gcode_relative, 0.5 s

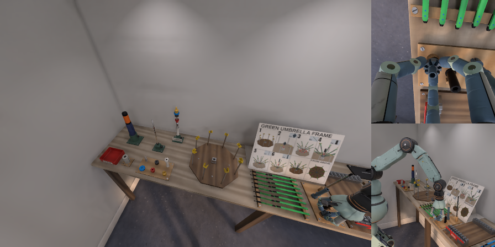R 362 -385 31, 0 1 -100, 91 -42 0, 24, tips 0 -21 146, 17 10 146, -17 10 146. Base. Camera 54 230 740, 72 18 -67, 24 -97 0

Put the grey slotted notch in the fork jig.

G91 G1 X1.8 Y6.4 Z38.8 A0.0 B0.0 C0.0 S9.1
